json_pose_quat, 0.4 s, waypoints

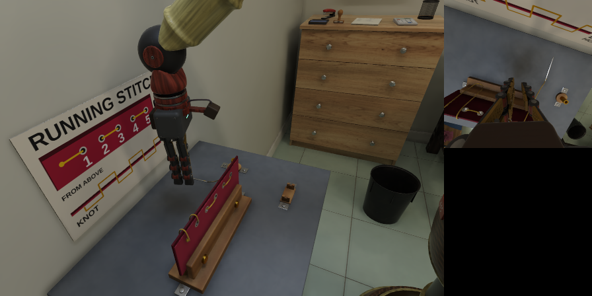R 730 254 121, 0 1 -100, 42 -91 -1, 17. Camera 394 588 506, 46 -68 -57, -85 -53 -6
{"arm": {"position": [0.730, 0.254, 0.121], "rotation": [0.003, -0.977, -0.215, 0.000], "gripper": 0.017}}

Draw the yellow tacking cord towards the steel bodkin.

{"arm": {"position": [0.730, 0.196, 0.111], "rotation": [0.000, -0.990, 0.142, 0.002]}}
